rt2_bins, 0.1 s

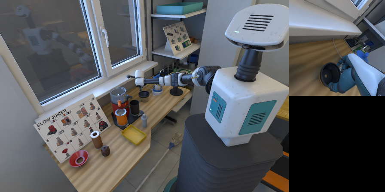R 287 -765 145, 1 0 -100, -34 -94 0, 40, tips 15 9 124, 15 84 125, 6 43 74, -10 40 66, -21 39 60. Base. Camera 423 413 884, -11 -81 -57, -98 17 -5

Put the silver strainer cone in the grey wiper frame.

0 124 125 120 128 128 127 151 128 128 128 128 128 128 128 128 128 128 128 128 128 128 128 128 128 128
